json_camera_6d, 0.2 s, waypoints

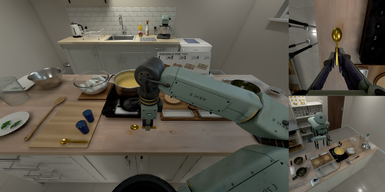R 14 124 445, -1 77 64, 0 -64 77, 9. Base. Head 0 40. Camera 458, 0 -76 -64
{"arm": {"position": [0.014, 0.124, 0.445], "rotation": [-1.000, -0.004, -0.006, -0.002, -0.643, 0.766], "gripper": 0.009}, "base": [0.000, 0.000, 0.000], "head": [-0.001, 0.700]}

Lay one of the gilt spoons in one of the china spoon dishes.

{"arm": {"position": [0.114, 0.105, 0.468], "rotation": [-1.000, -0.003, 0.006, 0.006, -0.654, 0.756], "gripper": 0.000}, "base": [0.000, 0.000, 0.000], "head": [0.003, 0.698]}
